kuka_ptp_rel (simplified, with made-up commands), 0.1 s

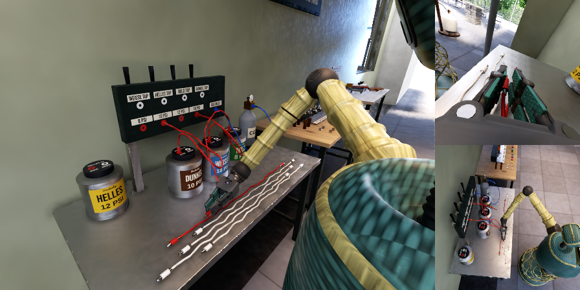R joints 124 37 17 114 39 -54 29, 601 -108 82, -18 94 -28, 98 20 5, 14. Torso joints 502. Base. Camera 81 315 638, 69 -60 -39, -66 -75 0

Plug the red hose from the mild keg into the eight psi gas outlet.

PTP_REL {A1 0.72, A2 3.76, A3 1.23, A4 1.94, A5 1.01, A6 -0.03, A7 -3.16}
GRIP(0.0)
